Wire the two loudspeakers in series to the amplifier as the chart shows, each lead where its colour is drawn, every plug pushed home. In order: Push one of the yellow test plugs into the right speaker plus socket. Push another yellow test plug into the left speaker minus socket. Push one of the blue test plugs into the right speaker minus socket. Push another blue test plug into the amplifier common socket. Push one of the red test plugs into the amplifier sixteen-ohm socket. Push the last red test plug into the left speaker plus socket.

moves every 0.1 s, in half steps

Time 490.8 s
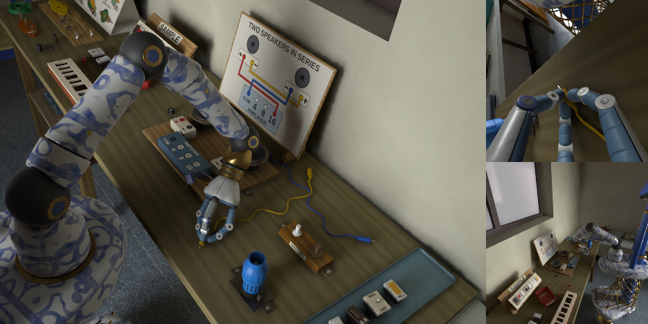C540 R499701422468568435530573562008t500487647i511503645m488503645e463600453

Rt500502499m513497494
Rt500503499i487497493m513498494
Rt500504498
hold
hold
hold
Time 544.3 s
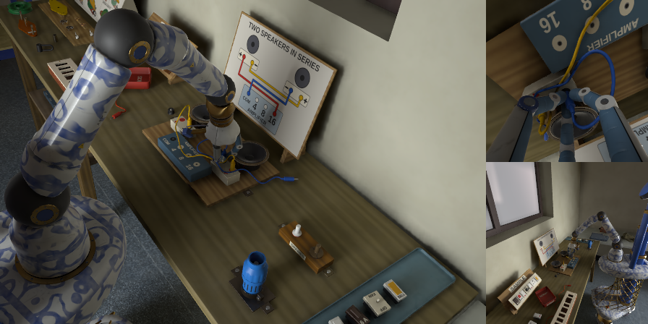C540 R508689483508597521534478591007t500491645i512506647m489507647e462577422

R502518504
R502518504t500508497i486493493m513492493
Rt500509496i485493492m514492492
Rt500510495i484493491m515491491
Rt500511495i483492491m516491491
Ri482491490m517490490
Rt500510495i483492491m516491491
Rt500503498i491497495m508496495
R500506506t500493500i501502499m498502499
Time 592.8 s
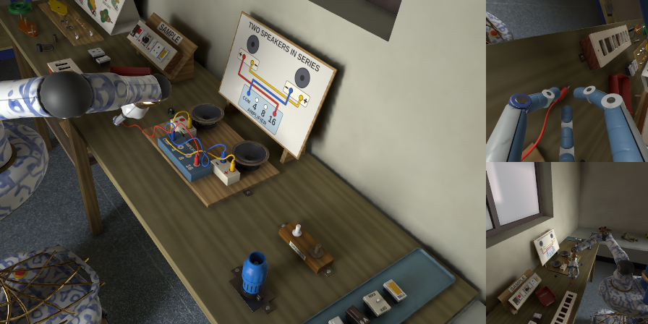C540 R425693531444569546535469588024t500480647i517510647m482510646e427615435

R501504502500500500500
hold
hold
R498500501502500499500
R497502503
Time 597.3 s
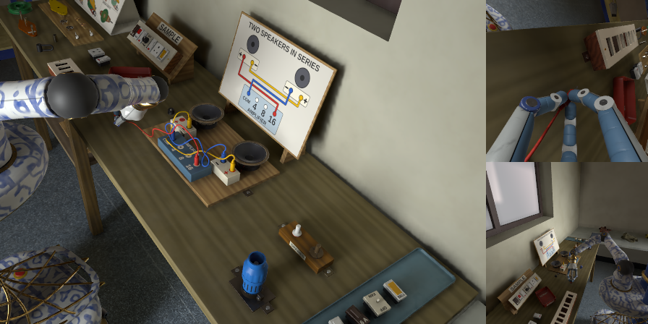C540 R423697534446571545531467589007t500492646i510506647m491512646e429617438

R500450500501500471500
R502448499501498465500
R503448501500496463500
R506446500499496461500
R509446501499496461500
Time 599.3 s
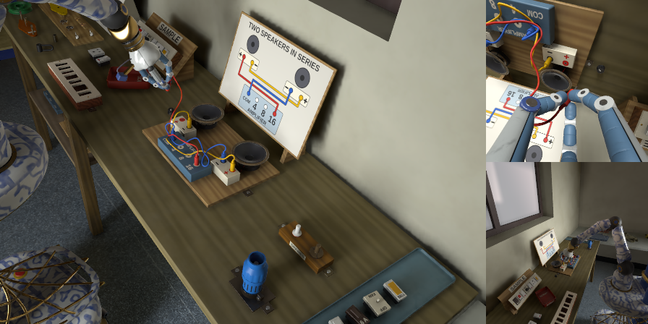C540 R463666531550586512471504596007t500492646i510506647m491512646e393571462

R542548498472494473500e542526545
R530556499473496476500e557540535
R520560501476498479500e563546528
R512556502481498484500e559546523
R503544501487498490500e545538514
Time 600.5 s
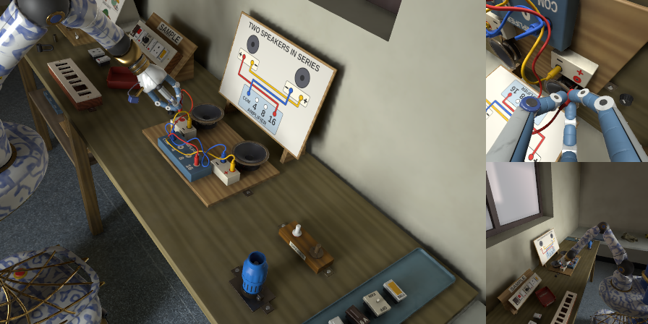C540 R470682530565576496470530591007t500492646i510506647m491512646e411584471

R502502499
R503504497499500498500e508508494
R505506496498500496500e514512492
R504506494500500496500e515514489
R505504496e511510491
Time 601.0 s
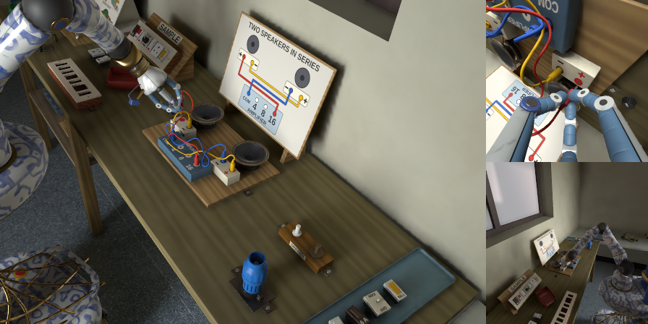C540 R471683530567574496471531590007t500492646i510506647m491512646e413586470

R505504496500500496500
R503506497
R501508497
R500510500
R500510500
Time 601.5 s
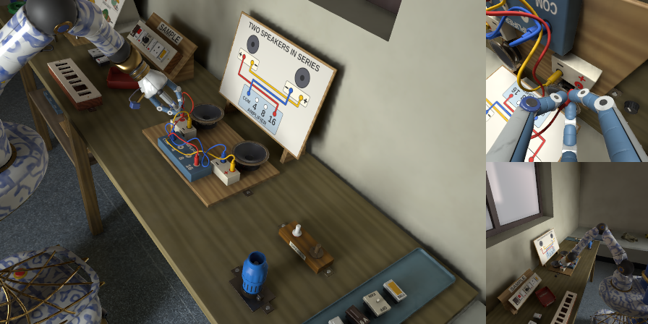C540 R471685529568573496471532590007t500492646i510506647m491512646e415587470

R500510500
R500508500
R498508501501500502500
R500510500502500504500
R500510500502500506500i500501500
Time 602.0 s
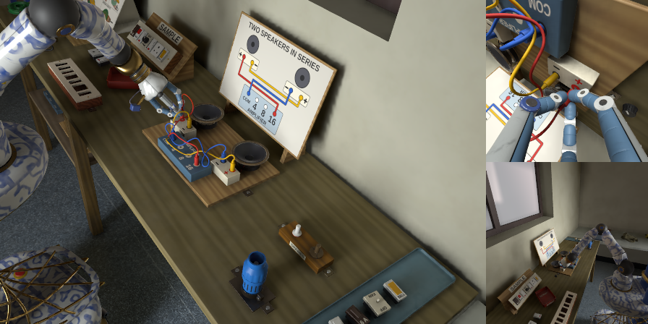C540 R471687529567574497471531591007t500492646i510505647m491512646e416589470

R500510500501500508500
R500508500
R500506500500500504500
hold
hold
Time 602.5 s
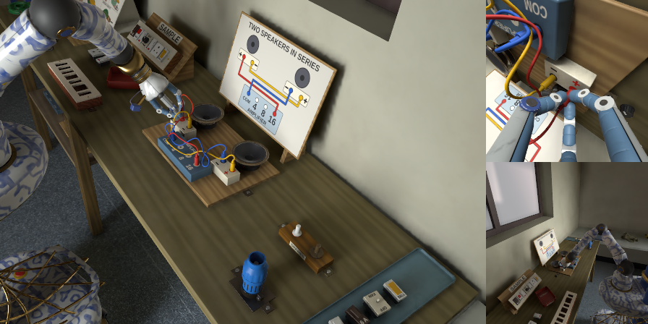C540 R471688529564576497470529591007t500492646i510506647m490511646e416589469

R502502499t500509496m508491495
R502500499499500503500t500503499m503496499
R504496500501500513500t500499500m499500500
R509494501501502523500i501501500m499500500
R512490502502502532500t500499499i502501500m498500499
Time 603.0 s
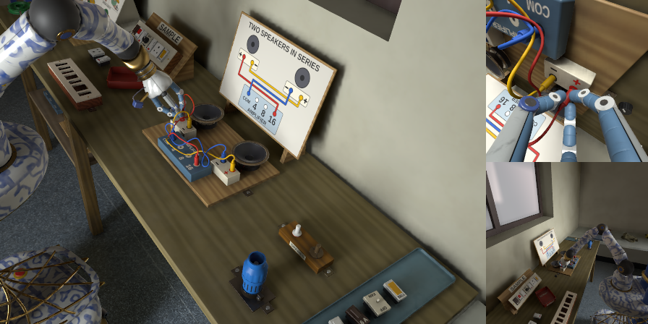C540 R472687529555583497467526591010t500490647i510507647m489513647e417589467

R510488504501500534500t500498499i503502500m498500499
R512488504502498536500t500492500i506503500m494501500
R512490502501500534500t500489500i507503500m491501500
R510490503502500532500t500492500i505502500m494500501
R508490503503500529500t500497500m498498500
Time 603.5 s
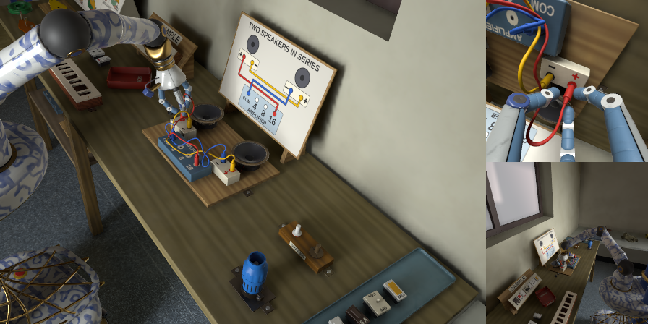C540 R473685530528596498461513591027t500479646i517510647m481513646e422596463

R506494500501500519500m501498500
hold
Rm501499500
hold
Rt500502500i497499500m501499500
R499500503t500504500i496497500m503497500
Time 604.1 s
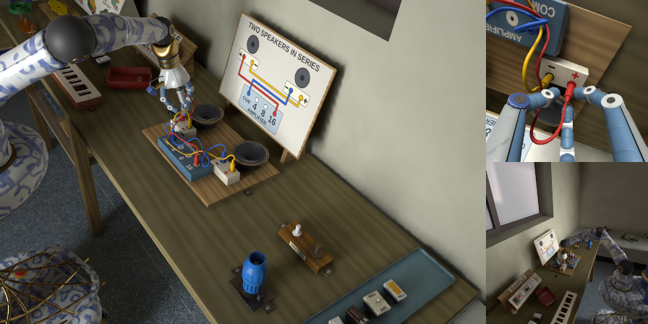C540 R474685530522598498461511591023t500480646i517510647m482511646e424599462

R498498505t500504500i496497500
Rt500504500i495497500m504498500
Rt500504500i495498500m504498500
Rt500504500i495497500m504498500
Rt500504500i495497499m504498500
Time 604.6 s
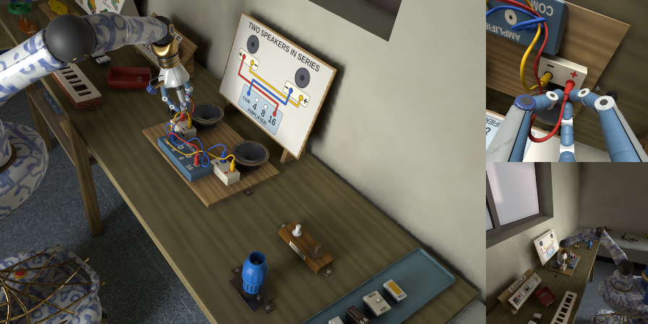C540 R473684531522598498461511591010t500487646i510506647m488507646e424599463

Rt500504500i495497499m504498500
Rt500499500i500500499m504498500
R499500498t500499500m504498500
Rm504497500
R499504498m505497500
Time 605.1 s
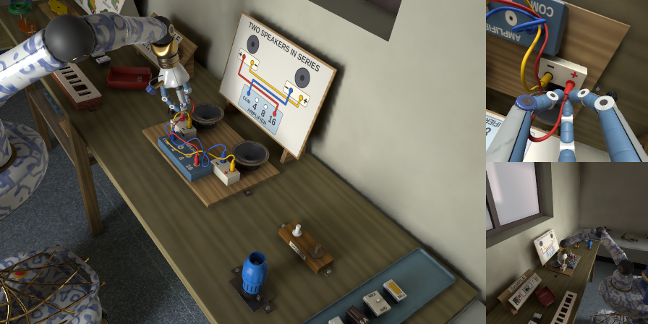C540 R473684531522597498461511591006t500487647i510506646m492504647e424599462

R497508499t500505498i495497498m506496497
R498512501t500514493i485491491m515491489
R500514500i484491491
R502516499t500509496i491495495m509495494
R501520497t500506498i495497498m506497497
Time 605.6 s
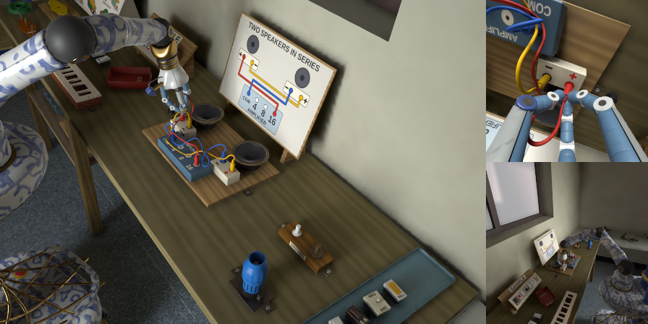C540 R473686531522597498461510591003t500488646i507505645m494504646e424599463

R501522497i495496497
R501518497m506496496
R502524499
R502526499
R502530499
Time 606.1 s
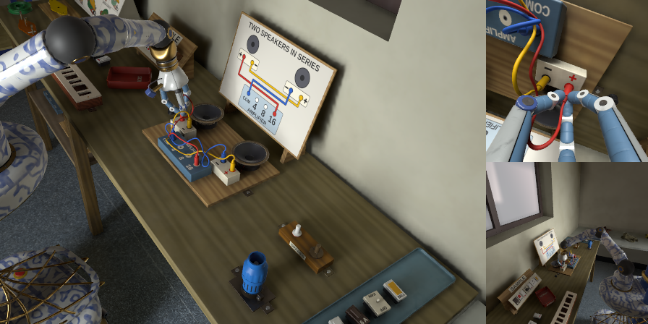C540 R473687531523597498461511591003t500488646i508505645m493504646e425600463

R502534499
R502538499
R503502501501500502500
hold
hold
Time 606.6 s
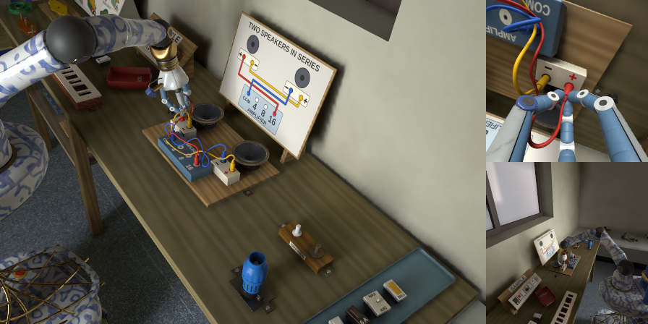C540 R473686531523597499461511591003t500488647i508505645m493504646e424599462

R502506499
hold
hold
R500500500
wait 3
Rt500506497
Rt500503498i499498499m502498498
Rt500497499i505502501m495503500
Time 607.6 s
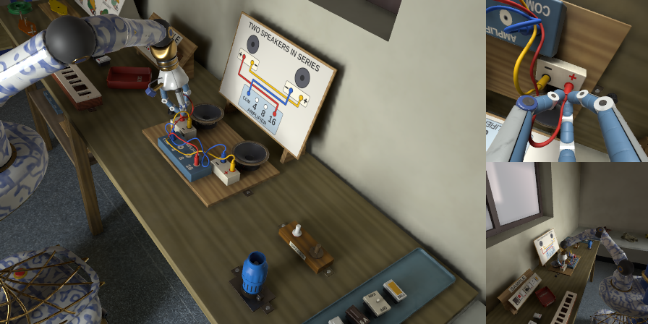C540 R473686531523597499461510591003t500488647i507505645m493504646e424599462

Rt500493500i509504502m490505501
Rt500493500i510505501m490506501
Rm493504501
Ri503502500
hold
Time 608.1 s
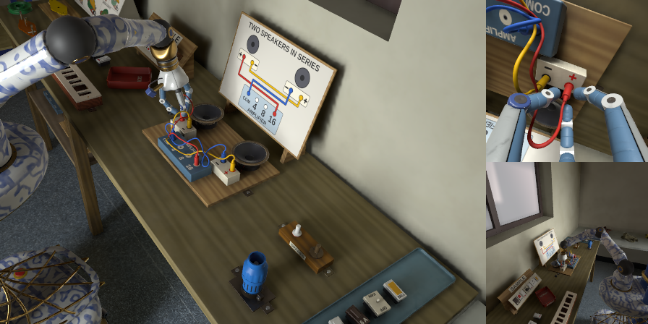C540 R473686531523597499461510591024t500480646i517510646m482510647e424599462

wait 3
R502496499
R501488497
R498470496
R494450496
R487430495504500498500
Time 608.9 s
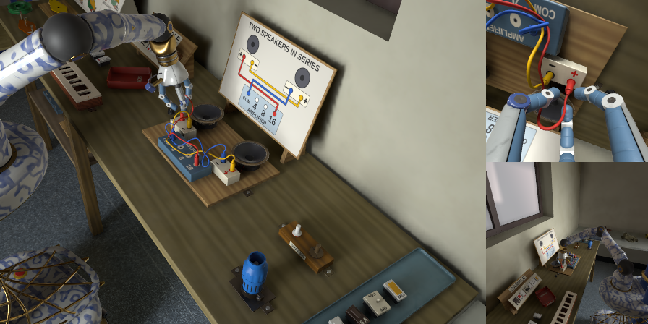C540 R473680530523597499461510591024t500480646i517510646m482510647e423597461

R480418489507498495500
R466412479510498492500
R454418471513498490500
R441426466517498489500
R431436459517498489500
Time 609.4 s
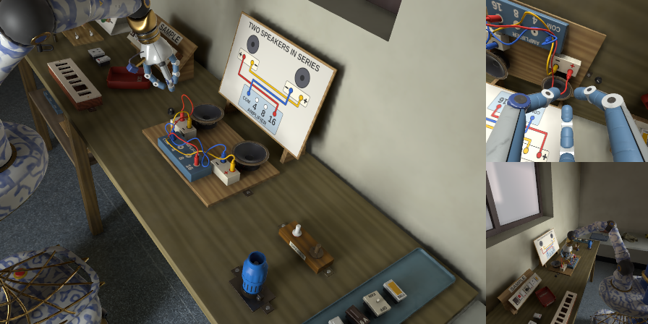C540 R463659525530595510460504591024t500480646i517510646m482510647e408582448

R426452457515498489500
R426466457513498490500
R435478462511498491500
R446486468510498494500
R463492478507500497500
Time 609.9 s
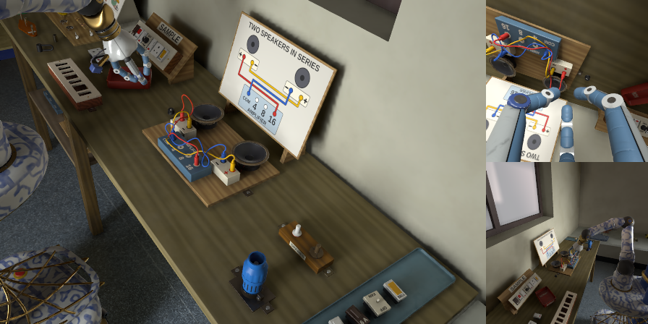C540 R446650515539589521458497591024t500480646i517510646m482510647e385573432

R478496488504500498500
R490498496502500499500
hold
hold
hold
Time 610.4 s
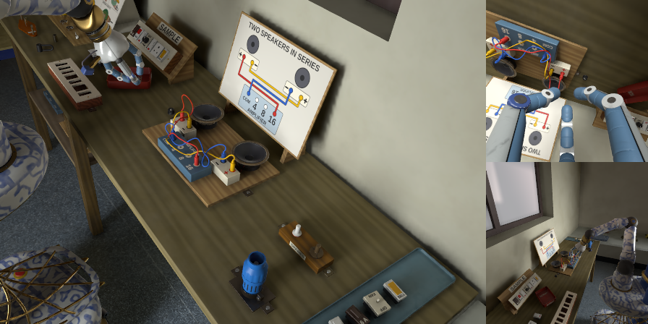C540 R443649513541589523458496591024t500480646i517510646m482510647e382574429

hold
hold
hold
hold
hold
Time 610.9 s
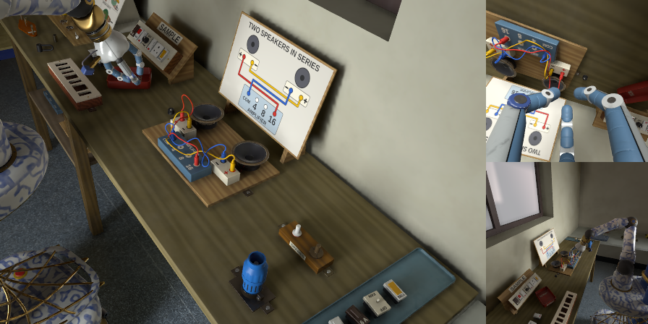C540 R443649513540589523458495591024t500480646i517510646m482510647e382574429

hold
hold
hold
hold
hold
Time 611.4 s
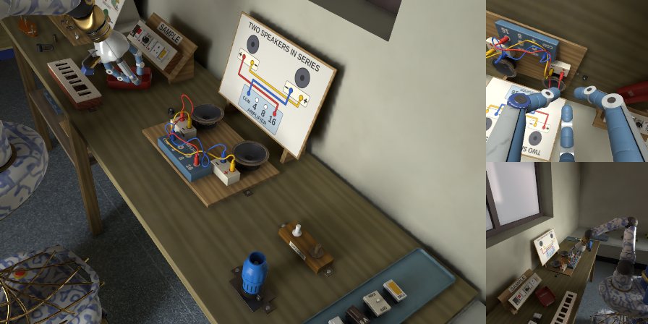C540 R443649513540589523458495591024t500480646i517510646m482510647e382574429

done
